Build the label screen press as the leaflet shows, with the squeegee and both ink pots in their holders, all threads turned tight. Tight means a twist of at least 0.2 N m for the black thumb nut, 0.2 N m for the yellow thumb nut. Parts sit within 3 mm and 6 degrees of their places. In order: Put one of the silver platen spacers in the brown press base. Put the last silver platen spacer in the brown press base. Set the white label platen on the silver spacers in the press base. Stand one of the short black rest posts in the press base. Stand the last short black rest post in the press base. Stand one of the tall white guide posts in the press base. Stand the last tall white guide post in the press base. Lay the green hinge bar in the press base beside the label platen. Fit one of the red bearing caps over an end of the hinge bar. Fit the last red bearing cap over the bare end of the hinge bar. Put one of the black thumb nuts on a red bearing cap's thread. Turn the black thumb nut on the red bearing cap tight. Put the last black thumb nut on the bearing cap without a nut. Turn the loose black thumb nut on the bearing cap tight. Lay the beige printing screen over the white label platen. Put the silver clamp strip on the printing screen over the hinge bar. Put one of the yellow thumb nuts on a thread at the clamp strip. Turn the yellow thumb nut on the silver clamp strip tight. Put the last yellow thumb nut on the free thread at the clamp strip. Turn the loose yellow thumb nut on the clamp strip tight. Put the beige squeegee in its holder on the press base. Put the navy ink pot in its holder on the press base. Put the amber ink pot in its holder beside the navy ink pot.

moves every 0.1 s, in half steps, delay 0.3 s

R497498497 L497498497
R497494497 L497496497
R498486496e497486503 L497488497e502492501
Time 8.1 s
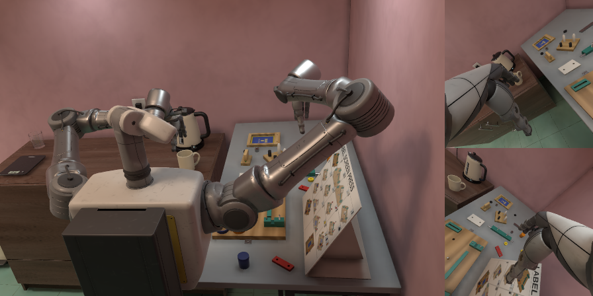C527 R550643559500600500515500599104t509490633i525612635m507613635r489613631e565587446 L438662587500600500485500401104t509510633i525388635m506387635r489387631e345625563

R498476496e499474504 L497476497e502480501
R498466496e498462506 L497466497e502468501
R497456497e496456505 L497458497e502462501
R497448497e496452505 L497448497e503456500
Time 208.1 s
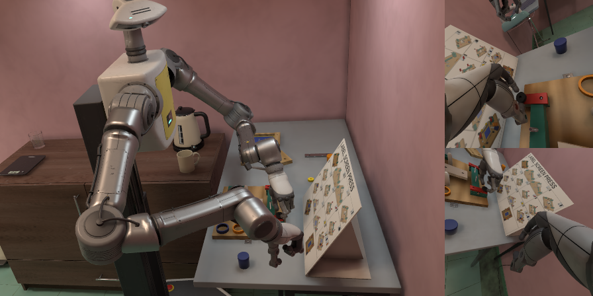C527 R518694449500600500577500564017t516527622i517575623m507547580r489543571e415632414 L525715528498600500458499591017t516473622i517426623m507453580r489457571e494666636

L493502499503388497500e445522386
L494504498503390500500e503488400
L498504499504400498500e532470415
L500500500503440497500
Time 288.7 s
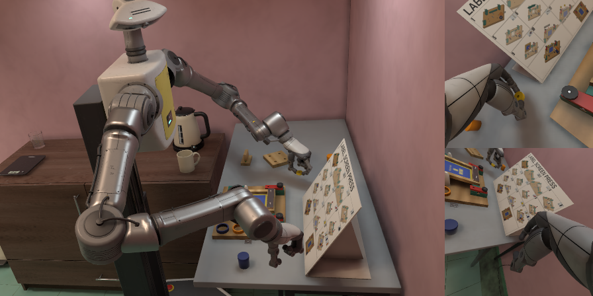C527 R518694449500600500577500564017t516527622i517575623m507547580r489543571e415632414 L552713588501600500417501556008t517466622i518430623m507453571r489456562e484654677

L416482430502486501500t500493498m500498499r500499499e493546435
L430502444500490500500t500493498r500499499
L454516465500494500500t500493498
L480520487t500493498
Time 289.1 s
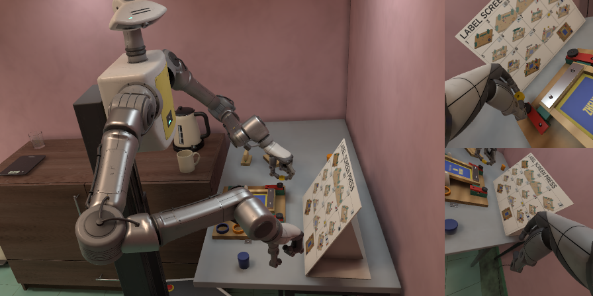C527 R518694449500600500577500564017t516527622i517575623m507547580r489543571e416632414 L532707571501600500411501545008t517466622i518430623m507452568r489454561e479666667

L493516499500500503500t500493498
Lt500493498
Lt500493498
Lt500493498
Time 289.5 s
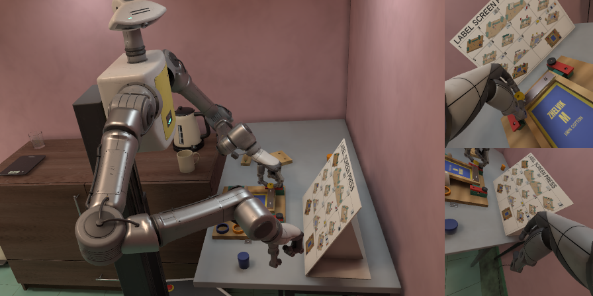C527 R518694449500600500577500564017t516527622i517575623m507547580r489543571e416632414 L521709563501600500409501541009t517466622i518430623m507451567r489454560e476673658

L499498502t500493498
Lt500493498
Lt500493498
L500498503t500493498
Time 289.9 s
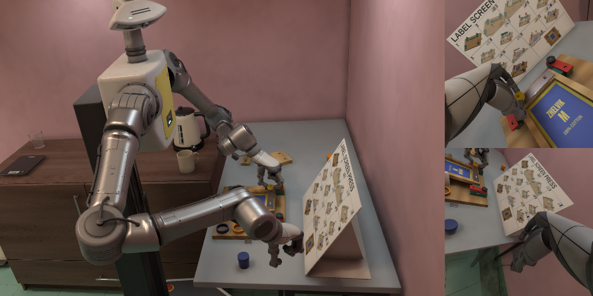C527 R518694449500600500577500564017t516527622i517575623m507547580r489543571e416632414 L521710563500600500409500541009t517466622i518430623m507451567r489454560e476673658

L500498503t500493498
Lt499493498i501508497
Lt499493498
Lt499493498
Lt499493498
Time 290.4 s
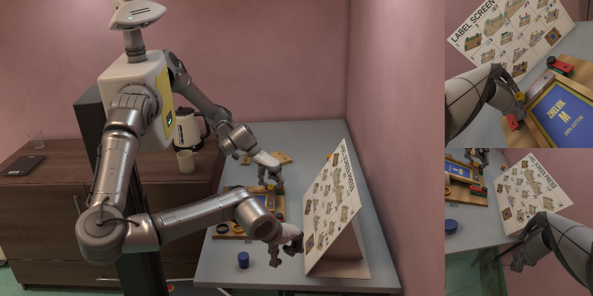C527 R518694449500600500577500564017t516527622i517575623m507547580r489543571e416632414 L522710563500600500409500541009t517466622i518430623m507451567r489454560e476673658

Lt499493498e473522486
Lt499493498e444544471
Lt499493498e433550459
Lt499493498e432546453
Lt499493498e447534460
Lt499493498
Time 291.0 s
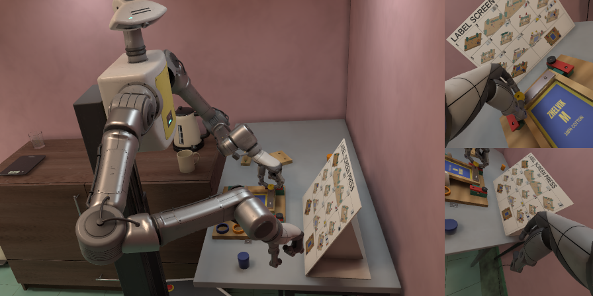C527 R518694449500600500577500564017t516527622i517575623m507547580r489543571e416632414 L522710563499600500409499541009t517466622i518430623m507451567r489454560e470677655

Lt499493498
Lt499493498
Lt499493498
Lt499493498
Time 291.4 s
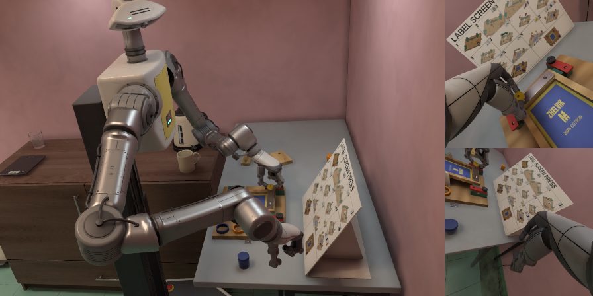C527 R518694449500600500577500564017t516527622i517575623m507547580r489543571e416632414 L522710563499600500409499541009t517466622i518430623m507451567r489454560e459684648

L496500502498500496500t499493498
L496504502497500495500t499493498
L497508503497500495500t499493498
L497510503t499493498
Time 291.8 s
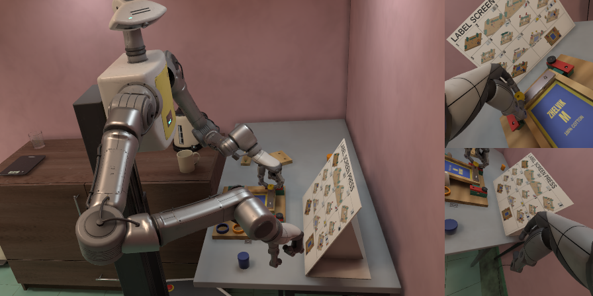C527 R518694449500600500577500564017t516527622i517575623m507547580r489543571e416632414 L522710563500600500409500541009t517466622i518430623m507451567r489454560e459684648

L497508503t499493498
L497508500t499493498
L497506500t499493498
Lt499493498
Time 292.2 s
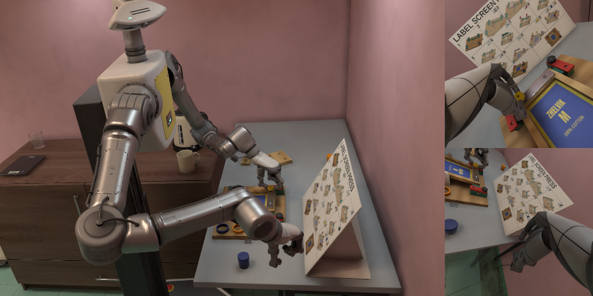C527 R518694449500600500577500564017t516527622i517575623m507547580r489543571e416632414 L522711563503600498409503541009t517466622i518430623m507451567r489454560e457685650

Lt499493498
Lt499493498
Lt499493498
L499498502500514500500t499489496i502512495m500501501
L499498504502536501500t500487496i503514494
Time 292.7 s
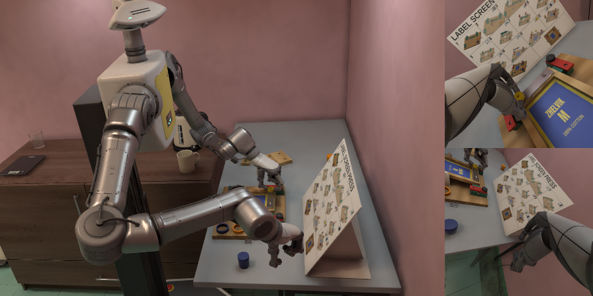C527 R518694449500600500577500564017t516527622i517575623m507547580r489543571e416632414 L522713563503600498409503541009t517466622i518430623m507451567r489454560e456685650

L500498503503564503500t500486496
L500496503503592503500t500486496m500500499
L500496503503608503500t500486495
L500496503500612503500t500486495
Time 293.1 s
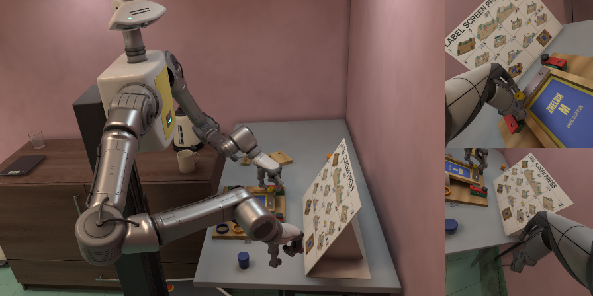C527 R518694449500600500577500564017t516527622i517575623m507547580r489543571e416632414 L522713563502600499418502557008t517465622i518431623m507452568r489454560e459683654

L502496501499608502500t500486495
L500496500499600502500t500486495
L497494500500594503500t500486495e601402463
L497494500500592503500t500486495
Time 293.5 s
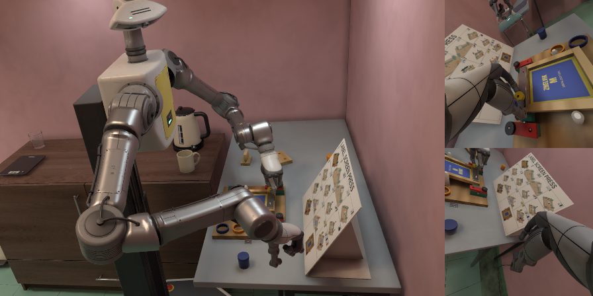C527 R519694449500600499577500564017t516527622i517575623m507547580r489543571e416632414 L522713563501600501484500599007t517465622i519431623m507452567r489454560e484661669

L496496499500598503500t500486495
L496496499502606501500t500486495
L497496500502610501500t500486495
L497496500503612503500t500486495
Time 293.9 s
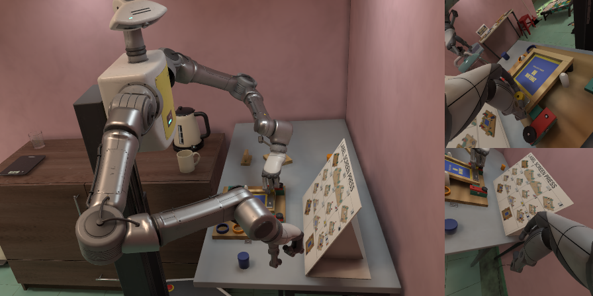C527 R518694449500600500577500564017t516527622i517575623m507547580r489543571e415632414 L522713563502600500553499585008t517465622i519431623m507452567r489454560e506640663

L497496500504612501500t500486495
L497496500503614500500t500486495
L497496500503614500500t500486495
L497496500504616498500t500486495e516476407
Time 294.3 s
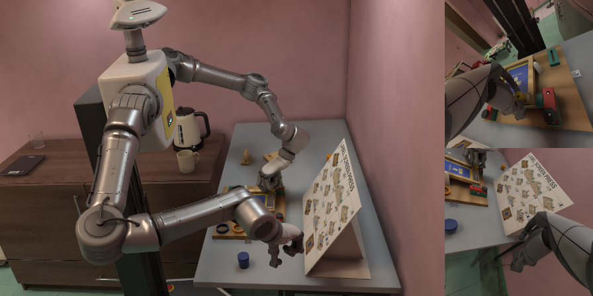C527 R518694449500600499577500564017t516527622i517575623m507547580r489543571e415632414 L522713562501600499598499519008t517465622i519431623m507452567r489454560e516634643

L496496502504614498500t500486495
L494496501504614498500t500486495e515454424
L496498502501614498500t500486495e516444436
L499498502501614498500t500486495
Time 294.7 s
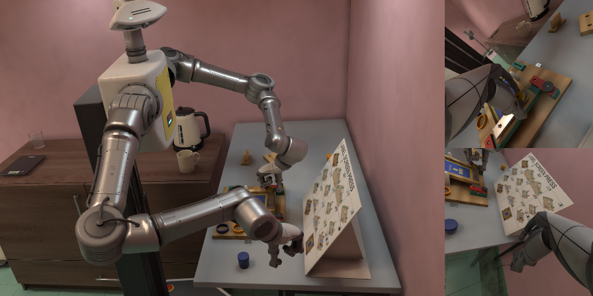C527 R518694449500600499577500564017t516527622i517575623m507547580r489543571e415632414 L522713562500600499579499438008t517465622i519431623m507452567r489454560e521630623

L497496503501584498500t500486495
L497496503501538498500t500486495
L499498502t500486495
Lt500486495
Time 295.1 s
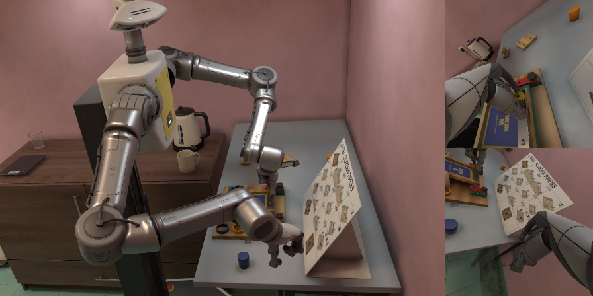C527 R518694449500600500577500564017t516527622i517575623m507547580r489543571e415632414 L521713562500600499508500400008t517465622i519431623m507452567r489454560e523620612

Lt500486495
Lt500486495
Lt500486495
Lt500490497i501510496
L497496500500494500500t500497499i500503499
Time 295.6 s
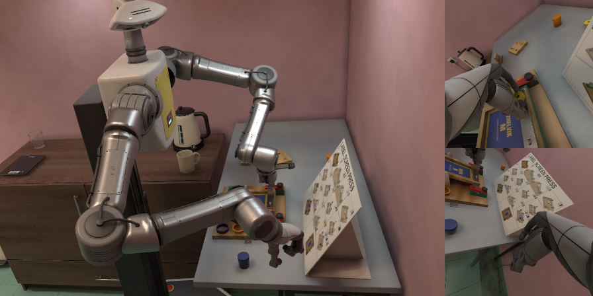C527 R518694449500600500577500564017t516527622i517575623m507547580r489543571e415632414 L521713562500600500499500400008t517465622i519431623m507452567r489454560e524619611

L497494500500480500500t500501500i500499500
L499490502498442499500
L499488502498408499500t500501500
L500494503499394502500i500500499
L500498503499392502500t500503500i500498500e496520540
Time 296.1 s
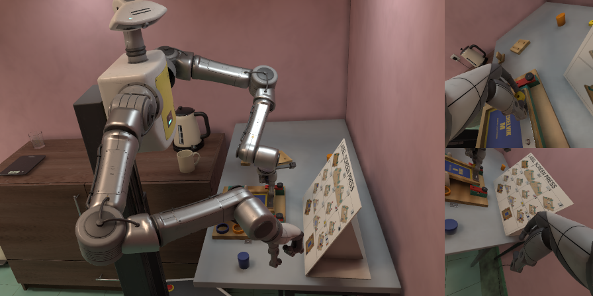C527 R518694449500600500577500564017t516527622i517575623m507547580r489543571e415632414 L521713562500600500506500400009t517466622i519429623m507452567r489454560e523620611

L499498504499392502500i500496500
L499498504497390500500t499504500i499498500m500501504r500501503
L499500504498392499500i499500500m500501506r500501506e490516577
L499498504497392500500t500502500m500500508r500501506
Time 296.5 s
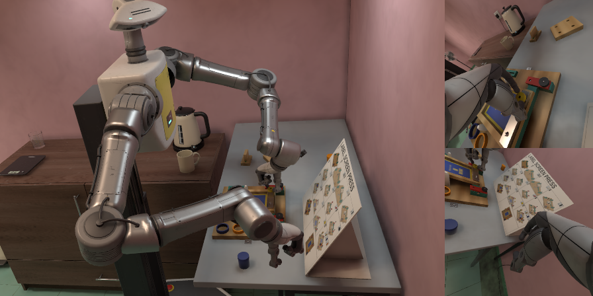C527 R518694449500600500577500564017t516527622i517575623m507547580r489543571e415632414 L522711562501600500573499431011t517468622i519428623m507452567r489454560e523624618

L497498503497390500500m500500507r500501506
L496498505497390500500t500501500m500500506r500501505e473512601
L496498505497394500500r500501504
L497498503496396499500m500500502r500501502
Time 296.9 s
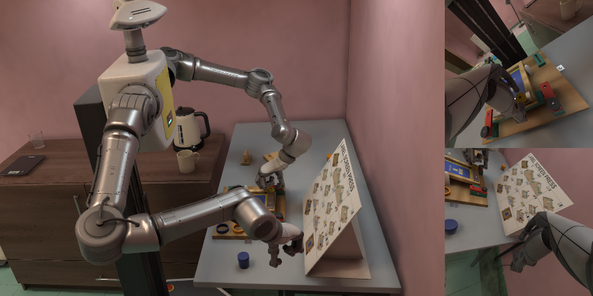C527 R518694449500600500577500564017t516527622i517575623m507547580r489543571e415632414 L522711562501600501600499507016t516472622i518426623m507453573r489455565e520628635

L497500503497406497500
L495500503497416497500
L495500503496422499500
L495498503496424499500
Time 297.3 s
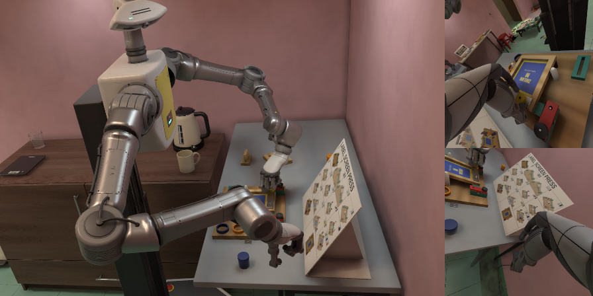C527 R518694449500600500577500564017t516527622i517575623m507547580r489543571e415632414 L522711563500600501563499578016t516472622i518427623m507453579r489456571e514630657

L497498503497418497500e411602534
L497500503498410496500
L495500503498400496500
L493498502499392494500
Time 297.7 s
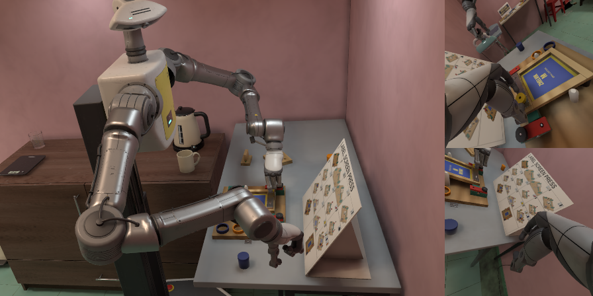C527 R518694449500600500577500564017t516527622i517575623m507547580r489543571e415632414 L522711563499600501507499600016t516472622i518427623m507453580r489456571e503639669

L493500502501390496500
L493502499501390496500
L495506496501390496500e418588378
L497506497503400497500
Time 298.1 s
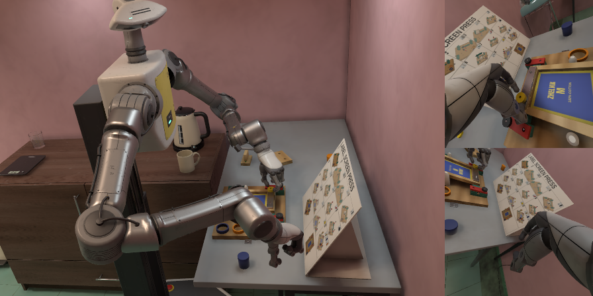C527 R518694449500600500577500564017t516527622i517575623m507547580r489543571e415632414 L522711563499600500437500578016t516472622i518427623m507453580r489456571e479666667

L496502499503442497500
L496498499503480497500
L497498503
L497498503
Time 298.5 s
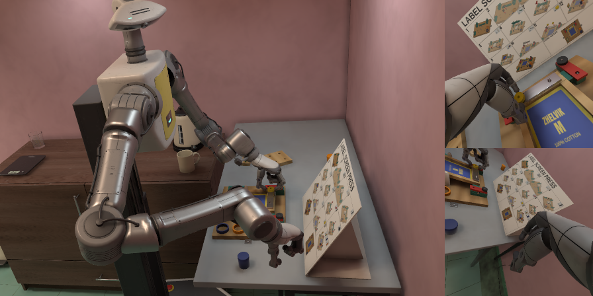C527 R518694449500600500577500564017t516527622i517575623m507547580r489543571e416632414 L522713563500600499400500509016t516472622i518427623m507453580r489456571e461685644

Lt501498500i500501500
Lt501495500i500505500
Li501508501
Lt501495500i500504500
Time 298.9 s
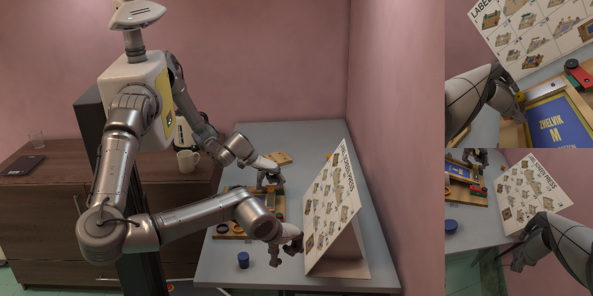C527 R518694449500600499577500564017t516527622i517575623m507547580r489543571e416632414 L521713563501600500400501500016t516472622i518427623m507453580r489456571e459686640

Lt501495500i500498500
Lt500499500i500503499
Lt500494498i501510497m500500499r500500499
Lt501490496i503516494m500500496r500500497
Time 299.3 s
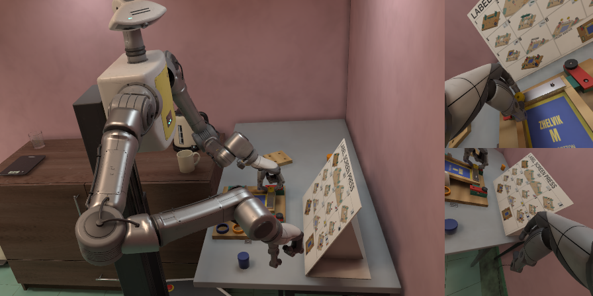C527 R518694449500600500577500564017t516527622i517575623m507547580r489543571e416632414 L522712563501600500400501500010t517468622i518430625m507453580r489456571e459686640

L499500502500506500500t501487495i503517492
L497498503500524500500t501487496i503516493m500500497r500500497
L496498505500550500500t501486496m500500497r500500497e530472562
L498498506500580500500t501486496m500500497r500500497
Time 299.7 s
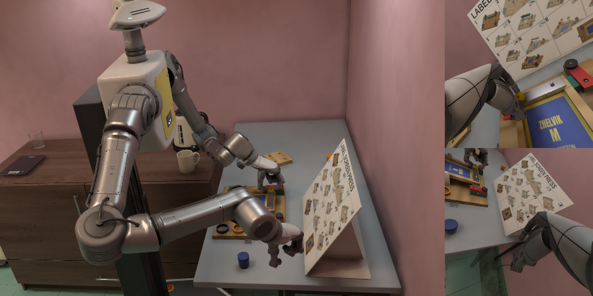C527 R518694449500600500577500564017t516527622i517575623m507547580r489543571e416632414 L521712563501600500400501500008t517466622i518431624m507453578r489456570e459686640

L499496507500606500500t501487496m500500497r500500497e577418615
L501496506499616502500t501487495m500500497r500499497
L502496507499616502500t501487495m500500497r500499497
L502496504499616502500t501487495m500500497
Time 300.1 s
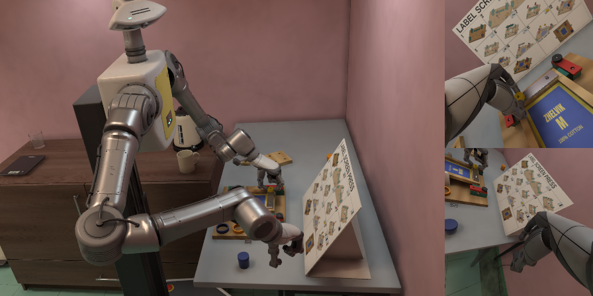C527 R518694449500600500577500564017t516527622i517575623m507547580r489543571e416632414 L522713563501600501407501536007t517466622i518431624m507453574r489456566e465681653

L502496501499610502500t501487496m500499497r500499498
L502496501499598504500t501486496
L500496500499588504500t501486496r500499499
L498496499500582503500t501486496r500499499e583406441
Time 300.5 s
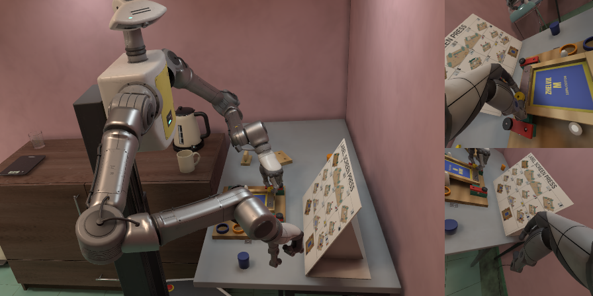C527 R518694449500600499577500564017t516527622i517575623m507547580r489543571e416632414 L522713563502600501468500595007t517466622i518432624m507453570r489455562e488655671

L497496500502582501500t501486495
L497496500502592501500t501486495
L498496499500602503500t501485495
L498496499500612503500t501486495
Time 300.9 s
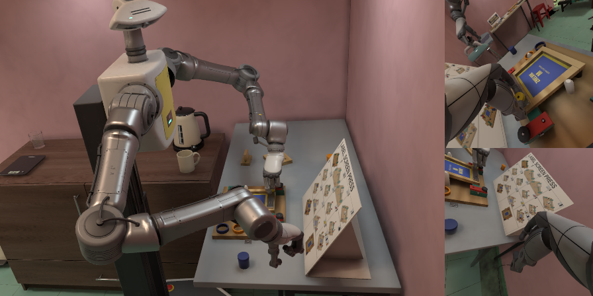C527 R518694449500600499577500564017t516527622i517575623m507547580r489543571e415632414 L522713563501600500535499594008t517467622i518432623m507452568r489454561e511629664

L498496499502616501500t501486495
L498496499503618500500t501486495e526490382
L498496499503618500500t501486495
L497496500504618498500t501486495e513484395
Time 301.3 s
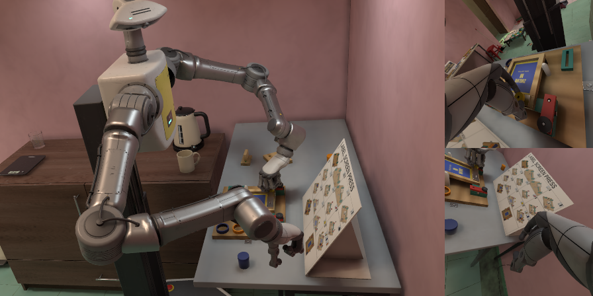C527 R518694449500600499577500564017t516527622i517575623m507547580r489543571e415632414 L522713563501600499589499545008t517466622i518432623m507452568r489454560e519626646

L496498499504618498500t501486495
L496498499504618498500t501485495e503480423
L496496499503616500500t501486495
L497498500501618498500t501486495
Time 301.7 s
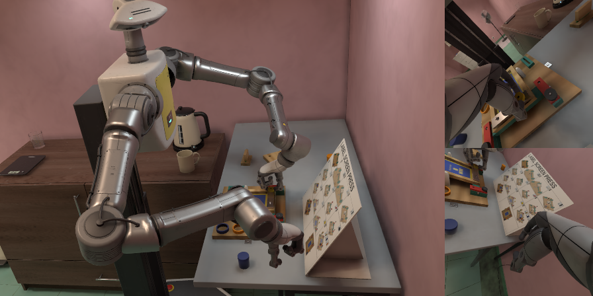C527 R518694449500600499577500564017t516527622i517575623m507547580r489543571e415632414 L522713563500600499592499460008t517466622i519432624m507452568r489454560e523624624

L496498502501606498500t501486495e504470463
L496496502503564497500t501486495
L497498500501522498500t501485495i502514494
L499498502t501485495
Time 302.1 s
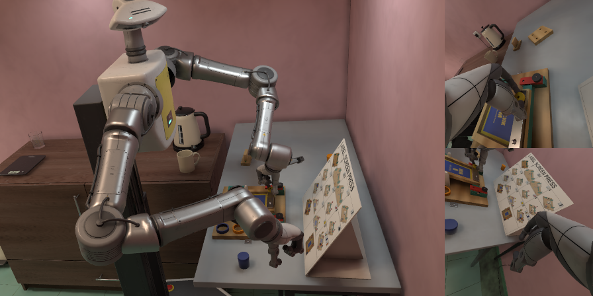C527 R518694449500600500577500564017t516527622i517575623m507547580r489543571e415632414 L522713563500600499528499404008t517466622i519432623m507452568r489454560e524619612

Lt501486495
Lt501490497i502510496
L497496500501494498500t500497499i500503499
L497494500498480499500t500501500i500499500
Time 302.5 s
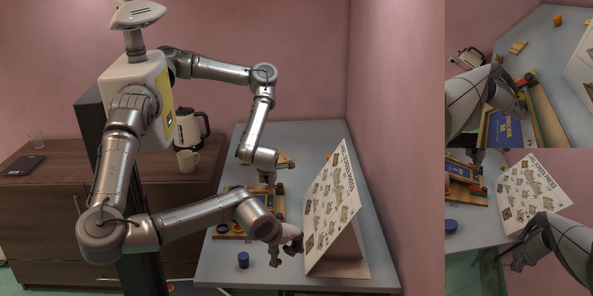C527 R518694449500600500577500564017t516527622i517575623m507547580r489543571e415632414 L521713563500600500499500400008t517466622i518432624m507452568r489454560e524616609

L499490502498440499500
L499490502498402499500t500501500
L500494503499388502500i500500499
L500498503499384502500t500503500i500498500e497522549
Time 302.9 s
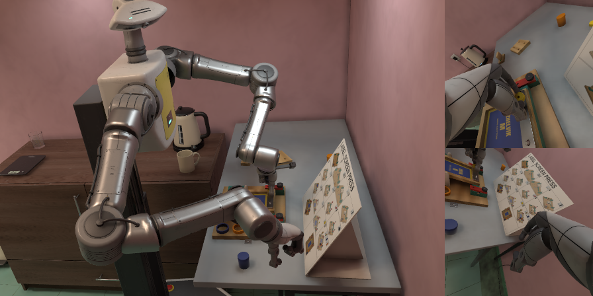C527 R518694449500600500577500564017t516527622i517575623m507547580r489543571e415632414 L522712562501600500506500400010t517467622i518431624m507452568r489454560e524617609

L500498503497384500500i499496500
L500498503497386500500t499503500m500501502r500501502
L499498504497386500500m500501506r500501506e489514586
L496498505497384500500m500502508r500502508
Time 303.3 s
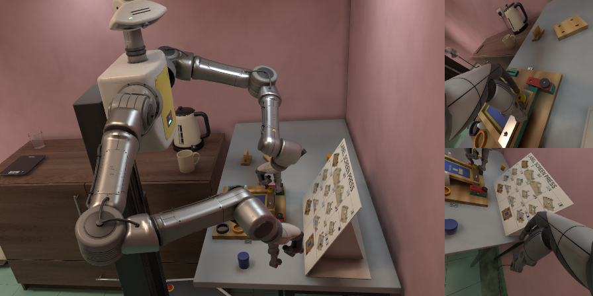C527 R518694449500600500577500564017t516527622i517575623m507547580r489543571e415632414 L522711562501600500576499435012t517469622i518430624m507452568r489454560e523621618

L497498503497384500500t500501500m500501508r500502507
L497498503497386500500m500500506r500501505e472506606
L497498503496390499500
L496498505497398497500
